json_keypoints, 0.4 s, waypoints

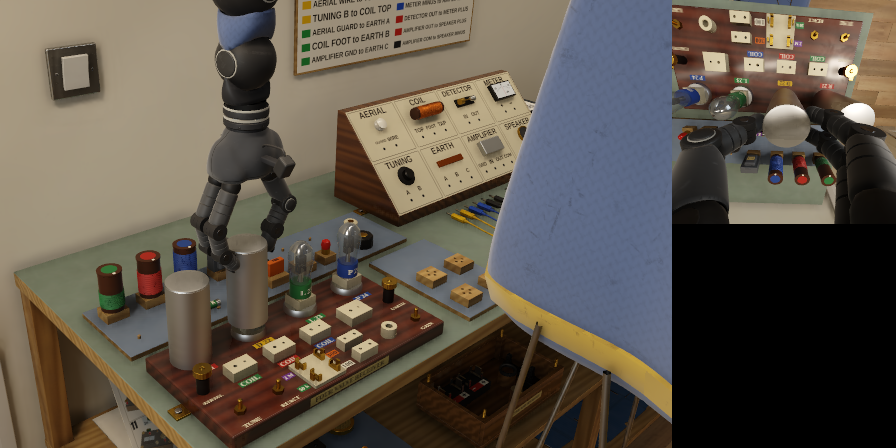R 591 109 167, -1 1 -100, 0 100 1, 48, tips 0 -35 176, 15 36 178, -15 36 178. Base. Camera -166 665 670, 65 -62 -44, -68 -73 4
{"arm": {"points": [592.0, 107.2, 287.5, 590.9, 74.6, 167.0, 590.7, 142.9, 167.9], "thumb": [0.0, -34.8, 175.9], "index": [15.2, 36.5, 177.9], "middle": [-15.2, 35.6, 177.5]}, "base": [0.0, 0.0, 0.000]}

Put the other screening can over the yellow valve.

{"arm": {"points": [591.5, 106.8, 278.4, 590.9, 82.0, 158.0, 590.7, 135.4, 158.8], "thumb": [0.0, 2.4, 160.8], "index": [15.2, 2.6, 166.9], "middle": [-15.2, 4.0, 167.6]}}
